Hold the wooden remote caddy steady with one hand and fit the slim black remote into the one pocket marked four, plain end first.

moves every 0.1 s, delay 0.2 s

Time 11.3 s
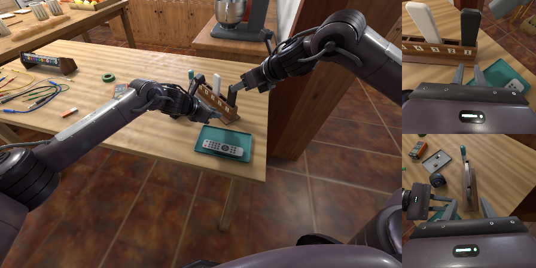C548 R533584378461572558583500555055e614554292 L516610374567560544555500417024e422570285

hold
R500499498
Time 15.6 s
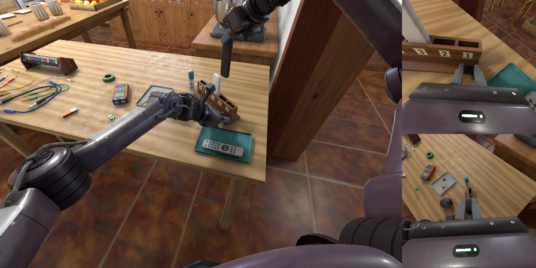C548 R517556402461573557583500556011e589536314 L525621380567559545555500417024e435573287

R480502528
R486506518
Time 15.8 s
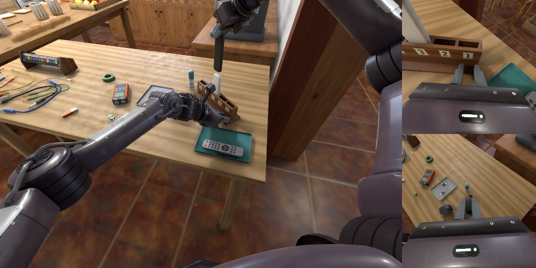C548 R512555411462573557583500556011e580533317 L525621380567559545555500417024e435573287

R493517509
R497527503
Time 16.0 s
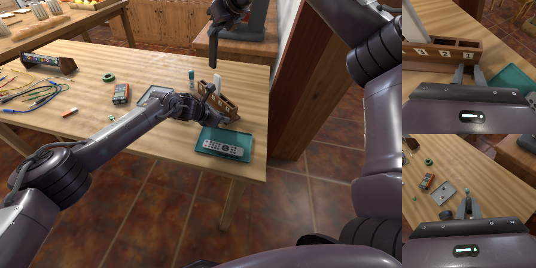C548 R509557415462573557583500556011e575533319 L525621380567559545555500417024e435573287

R499535499501500501500
R501537497
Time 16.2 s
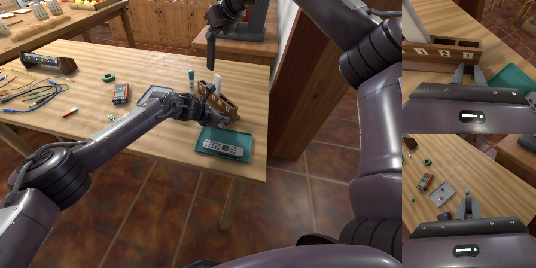C548 R508562416462572558583500555011e576536320 L525621380567559545555500417024e435573287

R501530497
R500520498
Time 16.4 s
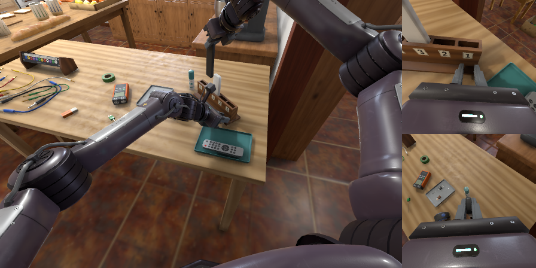C548 R508569416461572558583500555011e577538320 L525621380567559545555500417024e435573287

R499509498
R499502498
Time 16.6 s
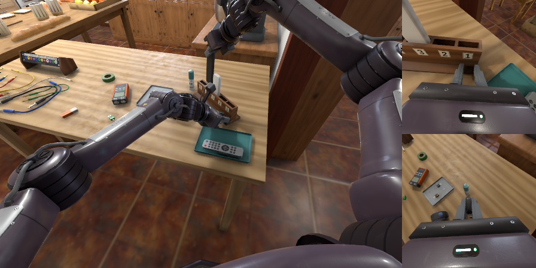C548 R508576416461572558583500555011e580543319 L525621380567559545555500417024e435573287

hold
hold
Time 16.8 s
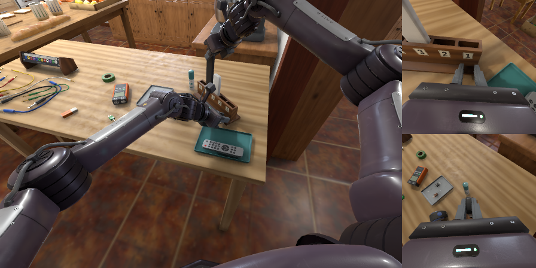C548 R508576416461572558583500555011e581543319 L525621380567559545555500417024e435573287

hold
R499504499
R499510499
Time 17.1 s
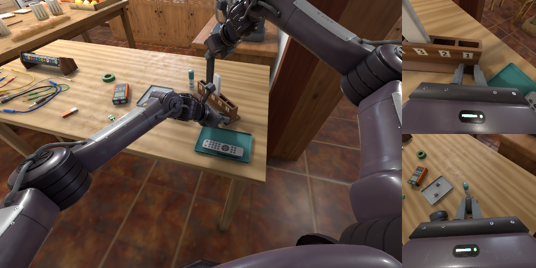C548 R508577416461572558583500555011e581543319 L525621380567559545555500417024e435573287

R500514499
R500515499
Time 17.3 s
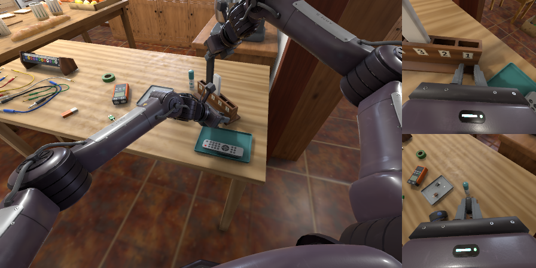C548 R508579416461572558583500555011e581544319 L525621380567559545555500417024e435573287

R500519498
R499523498
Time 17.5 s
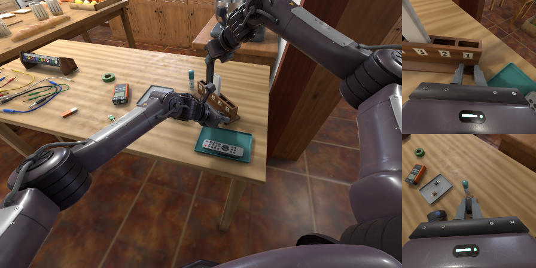C548 R508582416461572558583500555011e582546319 L525621380567559545555500417024e435573287

R499522499
R500519499
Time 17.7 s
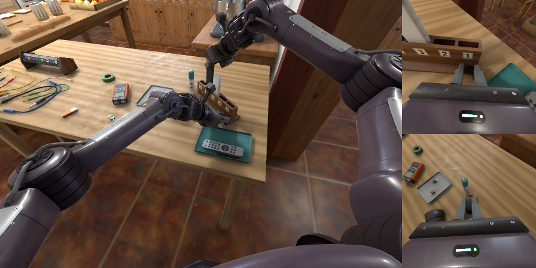C548 R508587416461572558583500555011e583548319 L525621380567559545555500417024e435573287

R500514499
R499509499
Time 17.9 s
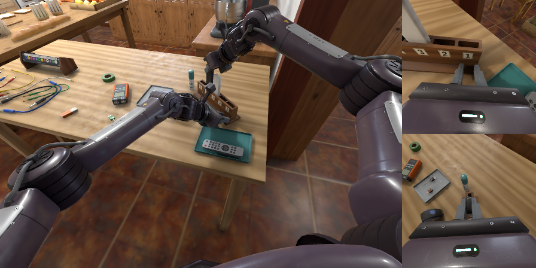C548 R508592416461572558583500555011e583550319 L525621380567559545555500417024e435573287

R499504499
hold
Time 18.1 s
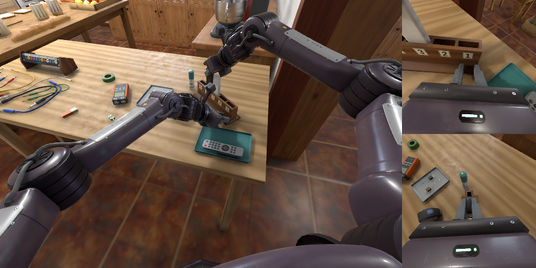C548 R508594416461572558583500555011e583551319 L525621380567559545555500417024e435573287

hold
R500500499500500500540
R500500499500500500540
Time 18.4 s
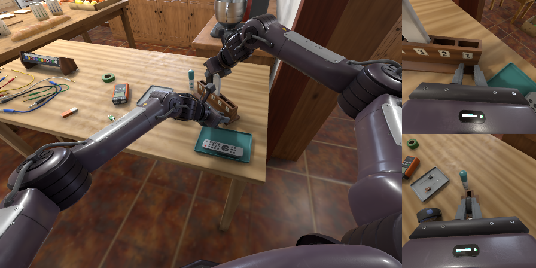C548 R508594416461572558583500555011e583551319 L525621380567559545555500417024e435573287

R500500499500500500540
R499500499500500500540
hold
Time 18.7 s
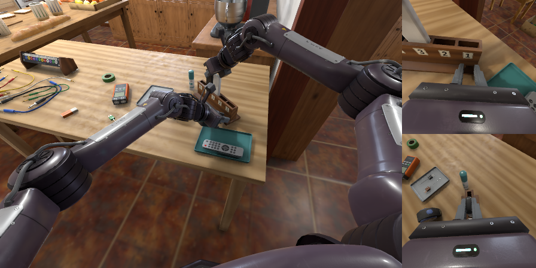C548 R508595416461572558583500555022e583551319 L525621380567559545555500417024e435573287

hold
hold
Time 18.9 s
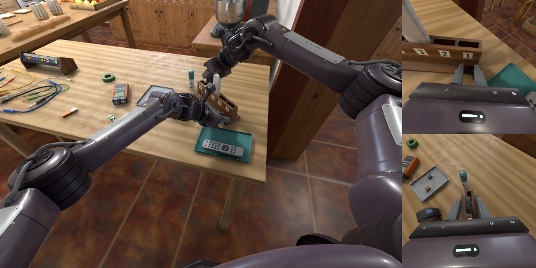C548 R508595416461572558583500555050e583551319 L525621380567559545555500417024e435573287

hold
R503500495 L497499497
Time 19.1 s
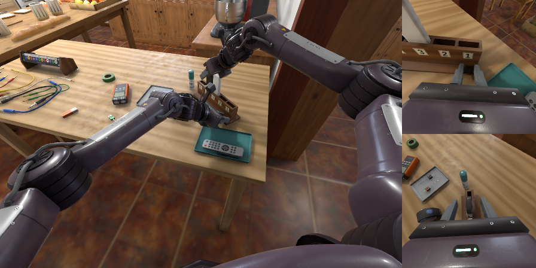C548 R508595416461572558583500555055e583551319 L525621380567559545555500417024e435573287

R508502487501500501500 L495491496
R514505477503500502500 L490480493500500501516
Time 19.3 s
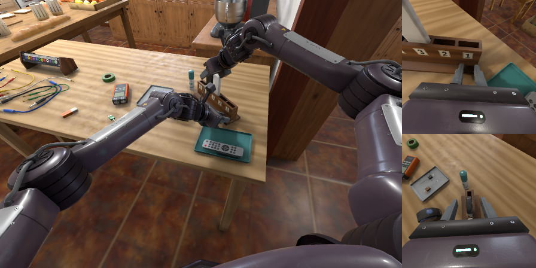C548 R508595415461572558583500556055e584551318 L525621380567559544555500417024e434573287

R520507467505500503500 L483473486
R524509461505500503500 L476469481500500500526
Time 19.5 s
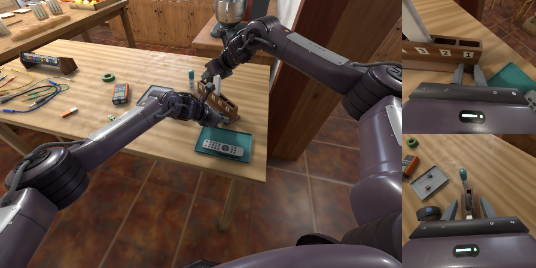C548 R510596412461571559583500555055e591553314 L524619378567560544555500417024e431571286

R527511458505500503500 L471468479
R524515461505500503500 L472472481500500500521
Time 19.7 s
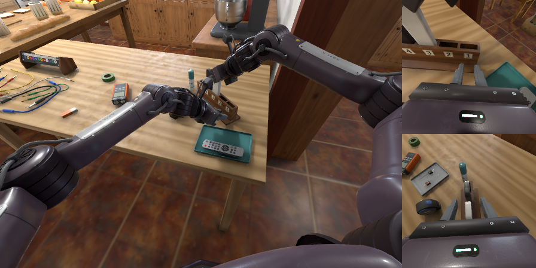C548 R515598404459567562583500555055e600555307 L519613375566560545555501417027e423570285

R519520469503500503500 L478478484
R513526479502499502500 L486486490
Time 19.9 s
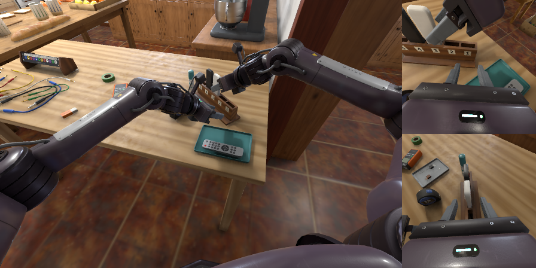C548 R521600396458564564584500555055e609556299 L512606372566560545556501417055e416568283

R507532489 L494494496
R503532495500500500491
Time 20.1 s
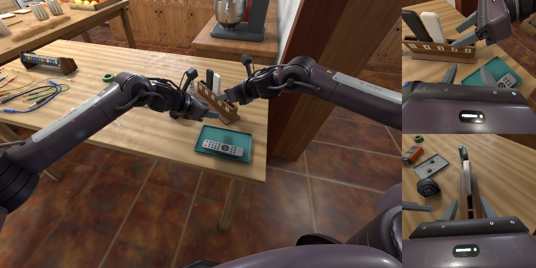C548 R525605390457562566584500555055e613557294 L508602369566560545556501417056e412567282

R500524499
R499514500 L499499498
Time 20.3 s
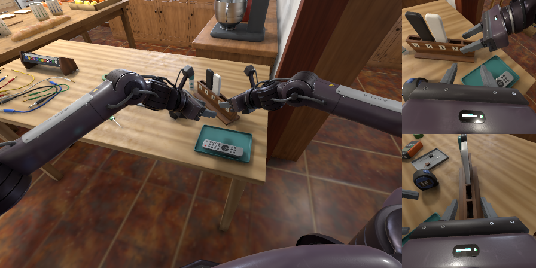C548 R526613388456561566583500555055e613558293 L508601368566560545556501417056e412567282

hold
hold
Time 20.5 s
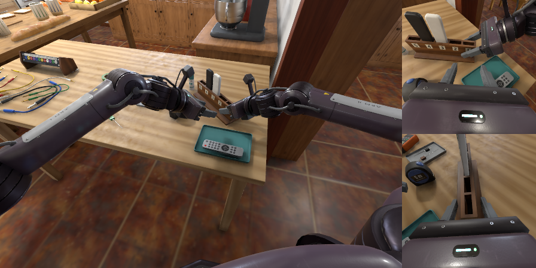C548 R526618388456561566583500555055e613559293 L508601368566560544555500417056e412567281

hold
R499499499500500500460
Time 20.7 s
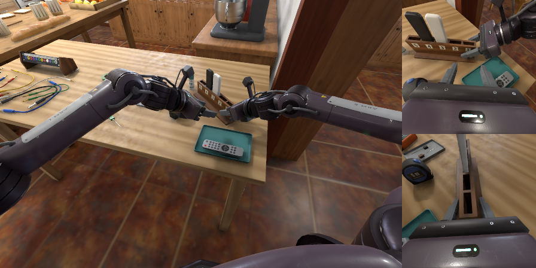C548 R526618388456561566583500555046e613559293 L508601368566560544555500417056e412567281

R499499499500500500460
R499499499500500500468
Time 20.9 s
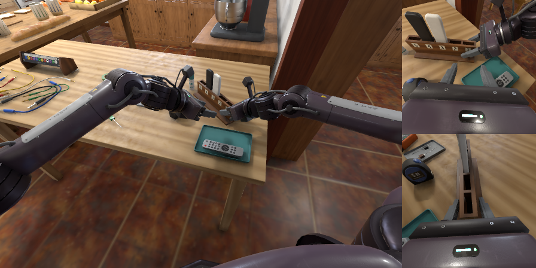C548 R526618388456561566583500555039e613559293 L508601368566560544555500417056e412567281

hold
hold
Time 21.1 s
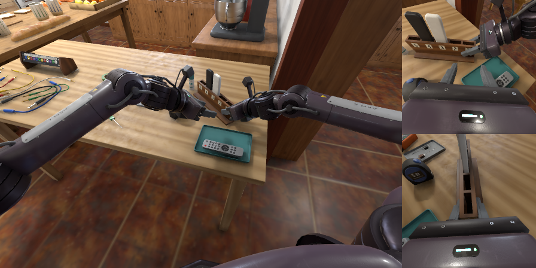C548 R526618388456561566583500555030e613559293 L508601368566560544555500417056e412567281

hold
R503498508500502500500
R507497519500505500500
R512497531500508500500
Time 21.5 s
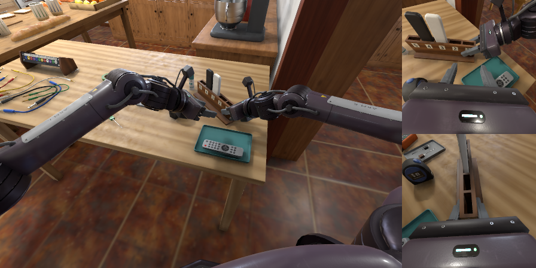C548 R526618389456561566583500555030e612559294 L508601368566560544555500417056e412567281

R514497535501509500500
R512499529501508500500
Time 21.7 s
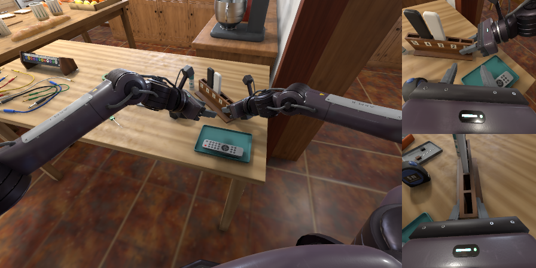C548 R528618394459562567586500551030e610560297 L508601368566560544556500417056e412567281

R509499519501506500500
R505499508
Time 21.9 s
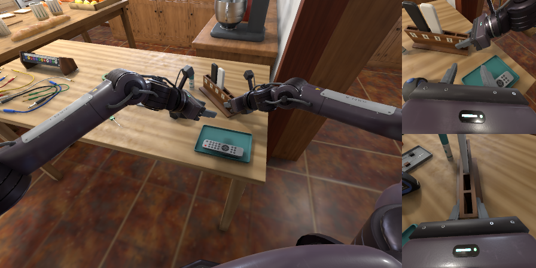C548 R532618402464562570589500546030e608561299 L508601368566560544556500417056e412567281

R502498501500501500500
hold
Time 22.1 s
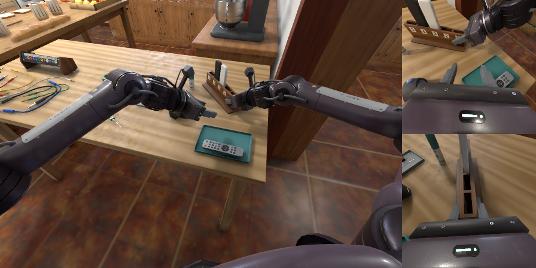C548 R533618405466561571590500543030e607561300 L508601368566560544555500417056e412567281

hold
R499499499500501500530
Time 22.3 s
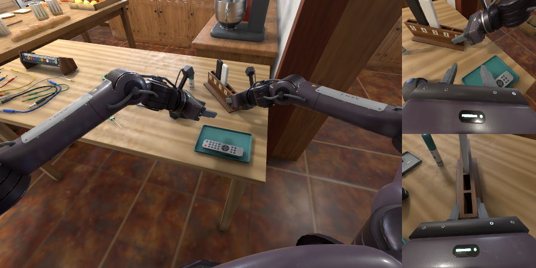C548 R533618406466561571590500543030e607561300 L508601368566560544555500417056e412567281

hold
hold
